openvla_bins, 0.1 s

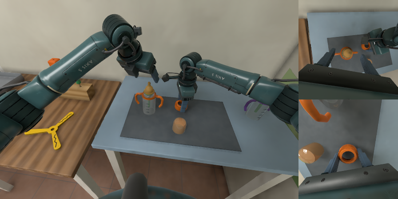R 148 23 626, 0 75 66, -1 -66 75, 55. L -13 -86 511, 29 37 88, 87 28 -41, 79. Base. Camera 472, 0 -74 -67

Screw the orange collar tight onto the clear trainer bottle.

126 121 122 128 118 119 112 121 124 127 132 141 129 182 128 128 128
